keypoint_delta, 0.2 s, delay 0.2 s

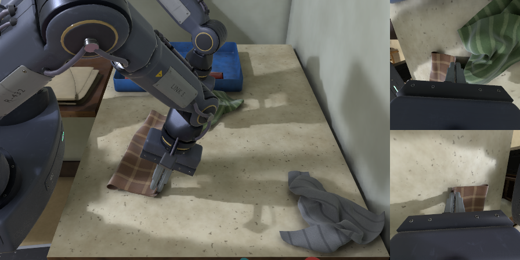R -78 589 617, -34 94 4, -93 -35 12, 3. L -43 579 879, -35 94 4, 93 35 -10, 3. Base. Camera 611, 0 59 81, 100 0 0

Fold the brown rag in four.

R504488499522507497479491503 L504488500522507497479491502
